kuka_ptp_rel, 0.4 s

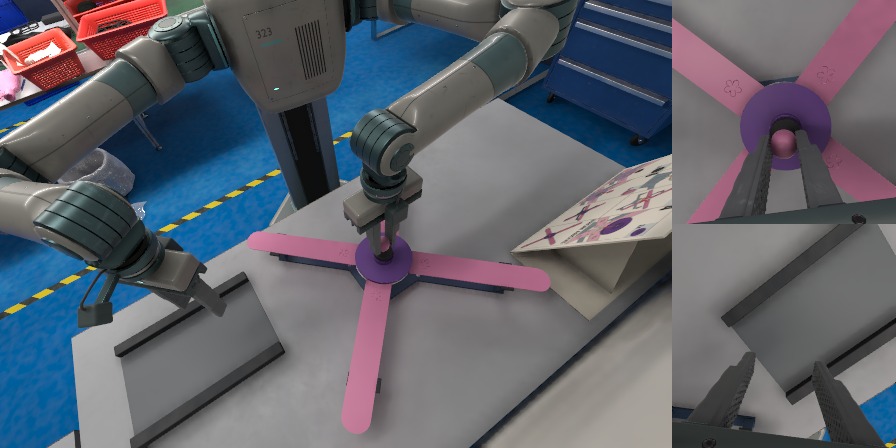R joints 87 57 -76 103 -89 102 82, 587 -368 177, 0 0 -100, -59 -81 0, 64. L joints 97 14 -97 92 -83 85 -92, 598 -13 136, 0 0 -100, -17 99 0, 27. Torso joints 658. Base. Camera 887 -167 680, -56 13 -82, 39 91 -12

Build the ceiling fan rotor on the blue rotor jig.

L: PTP_REL {A1 -0.11, A2 0.06, A3 -0.05, A4 0.11, A5 -0.12, A6 -0.08, A7 0.06}
L: GRIP(17.2)
